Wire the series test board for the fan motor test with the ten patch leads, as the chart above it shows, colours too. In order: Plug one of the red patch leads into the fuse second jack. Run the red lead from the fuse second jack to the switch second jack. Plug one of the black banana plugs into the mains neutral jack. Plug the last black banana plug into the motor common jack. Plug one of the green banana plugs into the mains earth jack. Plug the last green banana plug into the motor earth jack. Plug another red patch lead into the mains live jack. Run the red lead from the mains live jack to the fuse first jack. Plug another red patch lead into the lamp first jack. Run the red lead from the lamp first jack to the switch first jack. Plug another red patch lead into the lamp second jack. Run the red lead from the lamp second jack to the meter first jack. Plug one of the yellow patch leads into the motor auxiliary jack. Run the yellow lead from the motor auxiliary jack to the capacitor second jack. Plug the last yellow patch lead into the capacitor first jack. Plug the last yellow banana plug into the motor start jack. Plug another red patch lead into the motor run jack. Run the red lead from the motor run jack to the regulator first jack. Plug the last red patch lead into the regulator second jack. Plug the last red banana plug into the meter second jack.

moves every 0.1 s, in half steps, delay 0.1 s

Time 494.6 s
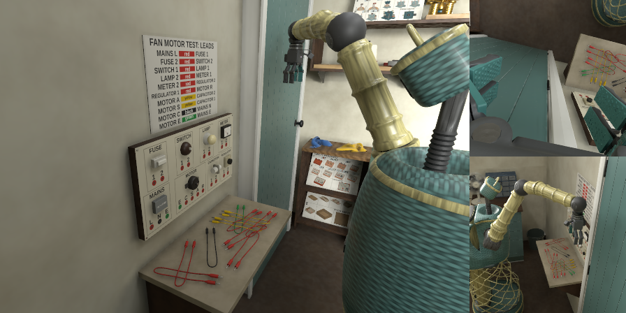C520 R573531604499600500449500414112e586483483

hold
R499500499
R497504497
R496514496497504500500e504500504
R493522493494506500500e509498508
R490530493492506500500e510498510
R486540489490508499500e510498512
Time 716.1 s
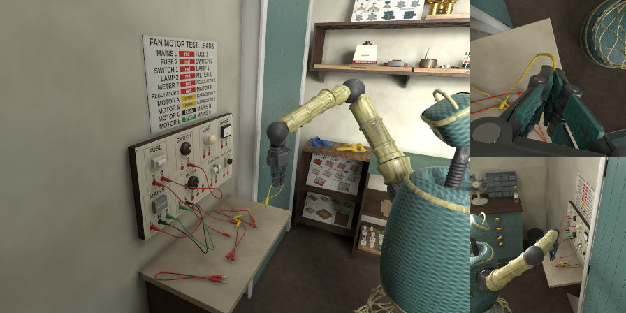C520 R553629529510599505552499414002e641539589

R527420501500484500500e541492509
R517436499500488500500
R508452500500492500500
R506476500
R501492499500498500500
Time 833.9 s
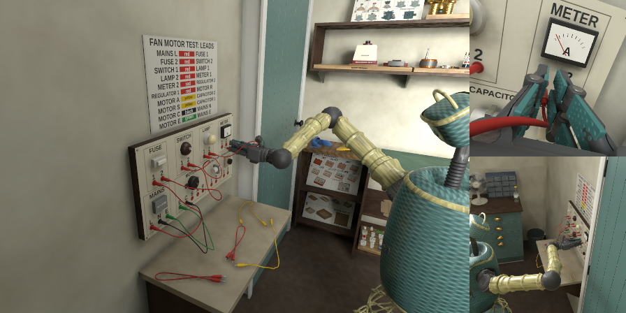C520 R501600554412492547547503588010e629575613

R492500506
R489500506
R489498503
R490498505e498492493
R492500503500500500500
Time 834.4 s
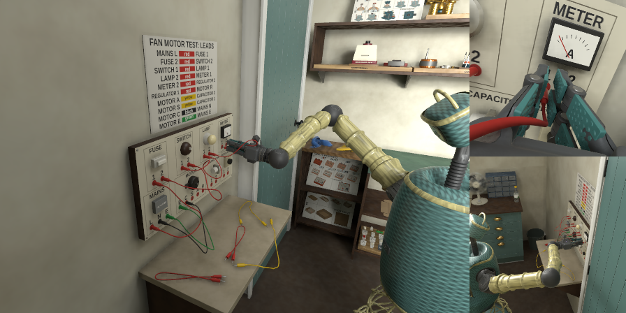C520 R498600555413493548548503588010e629573612

hold
hold
R489500503
R482500508
R479500508e496494493
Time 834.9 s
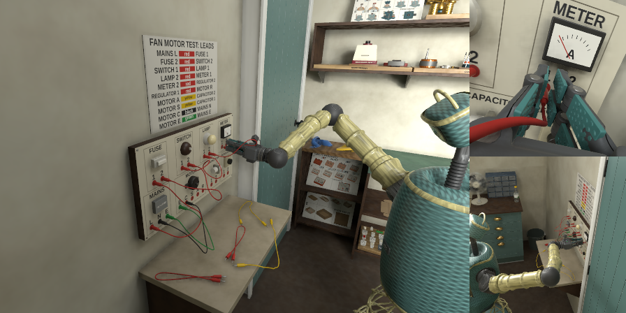C520 R497600555413493548548503588010e628572611

R478500509e496492493
R475502512e493494493
R472504512e493496493
R473504511
R473502511
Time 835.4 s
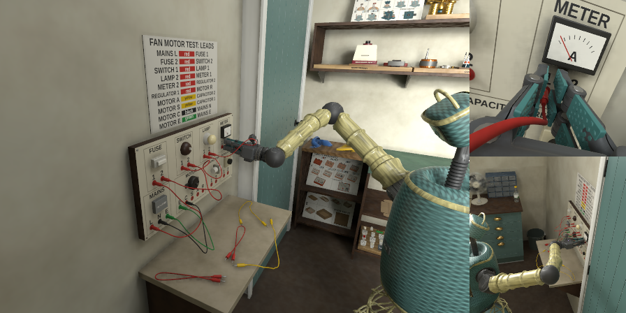C520 R495599557413493548548502588010e628569609

hold
R478504509
R489504503
R499504499500500503513
R500502497
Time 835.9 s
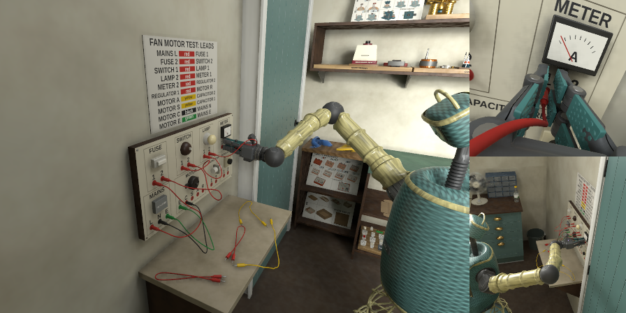C520 R494599557413494548548502588010e628569609

hold
hold
R501500499
hold
hold
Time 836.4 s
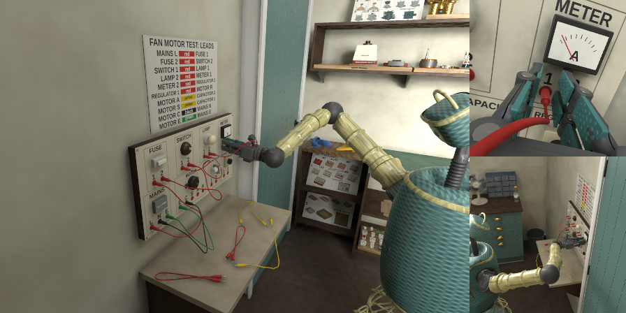C520 R494600557413493548548503588023e628569608

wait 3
R501498499
hold
hold
R501500499
hold
R503500497
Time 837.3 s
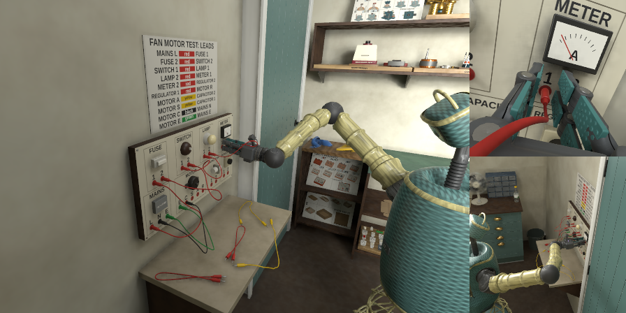C520 R495600557413493548548503588023e628569609

R518500490
R539500479
R563498468
R575500464498500496500e524498512
R578506464488498475500e539504523
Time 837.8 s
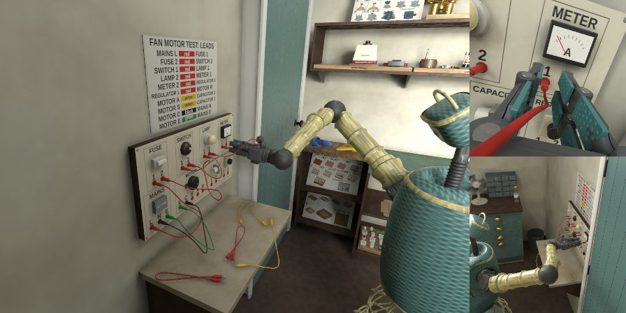C520 R503600553413493548548503588024e631567609

R577514468476496453500e554496524
R578516467470496441500e557484515
R570522464470496439500e545480507
R564528464468496437500e533482500
R562532457467498436500e514482494
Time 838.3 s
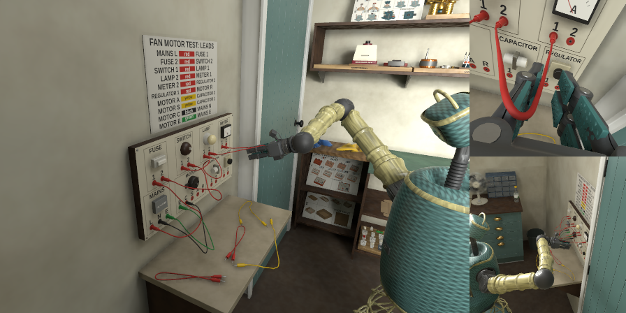C520 R525605542419543541546502589024e643565613

R566530444467496436500e497486489
R567526434468496440500e487488488
R556518437475496454500e483492486
R537512452482496472500
R511510477491496486500
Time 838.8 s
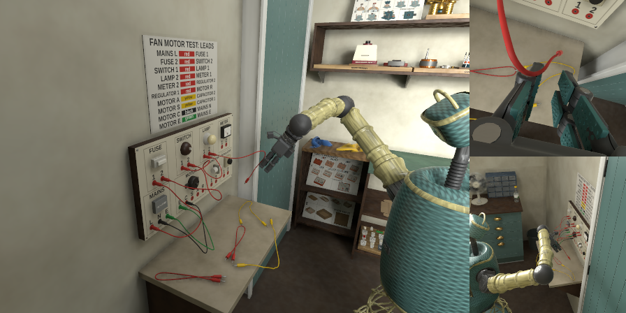C520 R539613528454586522546502589024e640561610

hold
hold
hold
hold
hold
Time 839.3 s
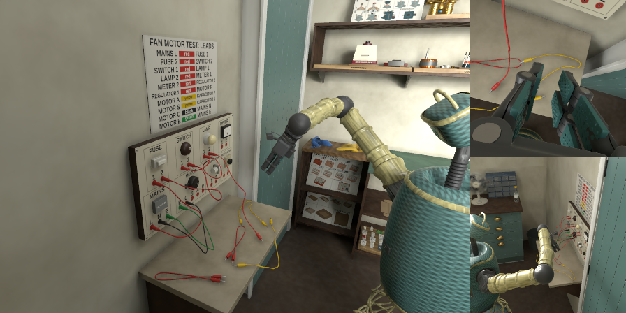C520 R539614527457588519545503589024e639561609

hold
R501498499
hold
hold
hold
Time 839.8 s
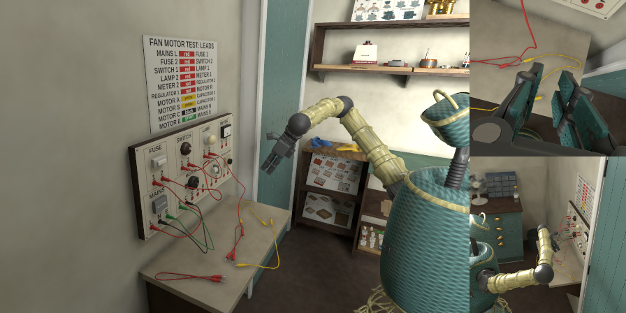C520 R539614526457588519545503589024e639561609

hold
hold
hold
R485484486511502521500
R468466473521502542500e491462466
